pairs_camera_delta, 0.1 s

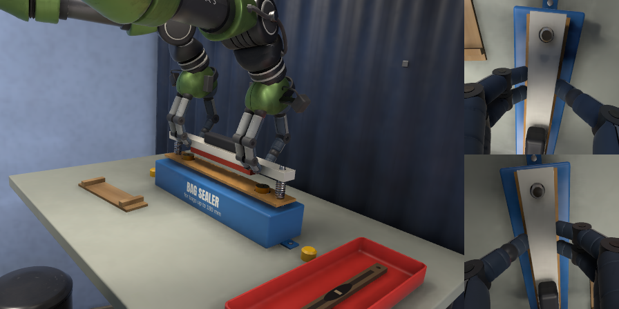R 51 12 685, -11 97 23, -74 8 -67, 23, tips 0 -19 144, 12 20 146, -12 20 146. L -83 -36 828, -11 97 23, 75 -7 66, 23, tips 0 20 145, 12 -20 146, -12 -20 147. Base. Camera 313, 7 -96 -26

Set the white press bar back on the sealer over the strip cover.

R: position x=-1 y=+4 z=+1 rotation rx=+0.1 ry=+0.0 rz=-0.1 grip=-14 thumb thumb_x=+0 thumb_y=+13 thumb_z=-5 index index_x=+0 index_y=-11 index_z=-4 middle middle_x=+0 middle_y=-12 middle_z=-4 | L: position x=-1 y=+3 z=+1 rotation rx=+0.0 ry=+0.0 rz=-0.1 grip=-15 thumb thumb_x=+0 thumb_y=-15 thumb_z=-5 index index_x=+0 index_y=+11 index_z=-4 middle middle_x=+0 middle_y=+13 middle_z=-4 | base forward=+0 left=+0 turn_left=+0.0
